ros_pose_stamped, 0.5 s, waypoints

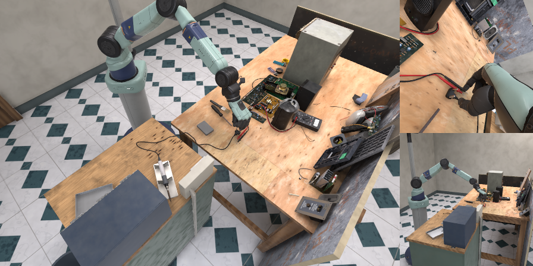R 451 601 56, 15 -14 -98, 68 73 0, 9, tips 15 30 124, 15 64 125, 6 43 73, -10 40 65, -21 39 59. Camera 1048 401 827, -59 2 -81, 4 100 0
pose: {position: {x: 0.4505, y: 0.6015, z: 0.0563}, orientation: {x: 0.366, y: 0.925, z: -0.039, w: 0.098}}
gripper: {position: 0.0085}
thumb: {thumb_x: 0.0146, thumb_y: 0.0300, thumb_z: 0.1241}
index: {index_x: 0.0151, index_y: 0.0636, index_z: 0.1251}
middle: {middle_x: 0.0061, middle_y: 0.0435, middle_z: 0.0728}
ring: {ring_x: -0.0097, ring_y: 0.0401, ring_z: 0.0648}
little: {little_x: -0.0212, little_y: 0.0391, little_z: 0.0586}

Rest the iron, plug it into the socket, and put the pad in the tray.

pose: {position: {x: 0.4549, y: 0.5977, z: 0.0316}, orientation: {x: 0.366, y: 0.925, z: -0.039, w: 0.098}}
gripper: {position: 0.0107}
thumb: {thumb_x: 0.0146, thumb_y: 0.0285, thumb_z: 0.1246}
index: {index_x: 0.0146, index_y: 0.0650, index_z: 0.1254}
middle: {middle_x: 0.0060, middle_y: 0.0434, middle_z: 0.0747}
ring: {ring_x: -0.0098, ring_y: 0.0400, ring_z: 0.0657}
little: {little_x: -0.0214, little_y: 0.0391, little_z: 0.0584}
